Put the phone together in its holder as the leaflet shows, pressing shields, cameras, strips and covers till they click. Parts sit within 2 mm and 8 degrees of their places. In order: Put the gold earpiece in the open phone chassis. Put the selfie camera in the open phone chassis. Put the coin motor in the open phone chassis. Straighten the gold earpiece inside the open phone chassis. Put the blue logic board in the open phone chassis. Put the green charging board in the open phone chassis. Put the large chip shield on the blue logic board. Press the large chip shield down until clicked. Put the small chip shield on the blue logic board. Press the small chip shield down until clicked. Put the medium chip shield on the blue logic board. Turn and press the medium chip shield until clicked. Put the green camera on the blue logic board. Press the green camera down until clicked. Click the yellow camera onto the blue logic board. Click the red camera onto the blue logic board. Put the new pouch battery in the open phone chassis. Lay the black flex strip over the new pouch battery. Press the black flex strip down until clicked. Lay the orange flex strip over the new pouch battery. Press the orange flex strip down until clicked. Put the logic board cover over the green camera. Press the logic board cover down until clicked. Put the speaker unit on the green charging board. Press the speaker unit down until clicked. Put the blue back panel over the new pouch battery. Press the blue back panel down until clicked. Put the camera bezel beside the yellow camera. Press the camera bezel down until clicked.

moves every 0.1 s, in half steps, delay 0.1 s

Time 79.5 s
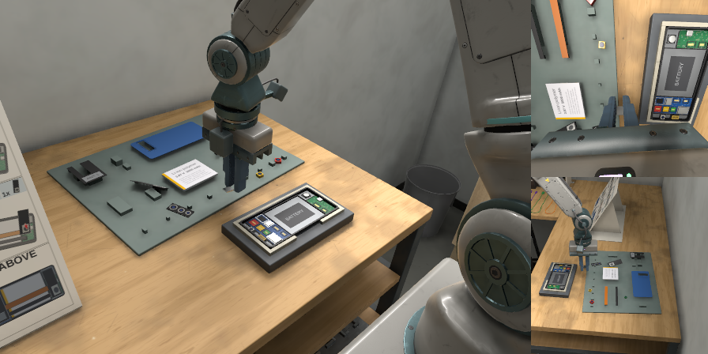C534 R496609402501600504568502426011e542482366

R519500479496566495500
R518500478496566495500
R519500476494566494500
R519500476495566492500
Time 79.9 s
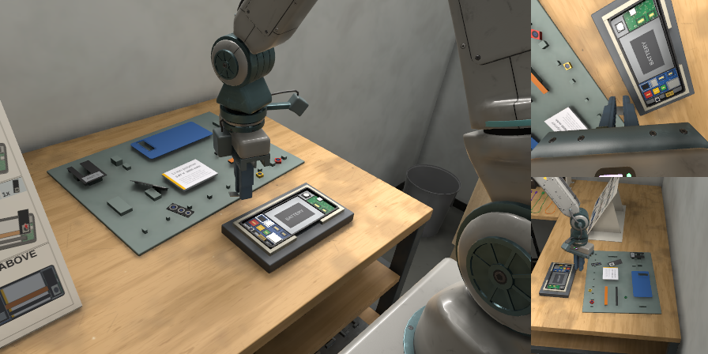C534 R500609397504600498524497403011e540481363

R519500476498564492500
R519500476498564492500
R522500476497566489500
R522502476497566489500
